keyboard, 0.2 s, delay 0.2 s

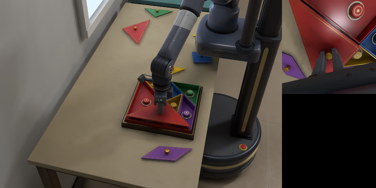R 63 996 969, 0 100 0, 12 0 99, 17. Base. Camera 1075, -1 68 73, 100 2 0

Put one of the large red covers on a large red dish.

> f4 x16
